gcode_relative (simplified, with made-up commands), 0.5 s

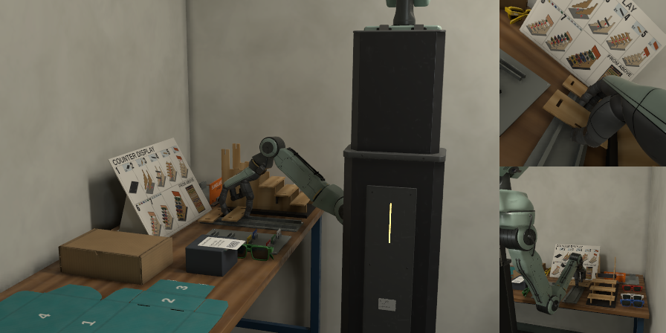R 175 549 37, 0 0 -100, 1 100 0, 48, tips 20 21 149, 31 89 150, 8 89 150, -13 50 70. Base. Camera -1828 -140 656, 93 30 -21, 30 -95 -1

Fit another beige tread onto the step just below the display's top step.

G91 G1 X21.2 Y-22.8 Z91.6 A0.0 B0.0 C0.0 S33.3
M100 (ring) 0.0 0.8 -1.5
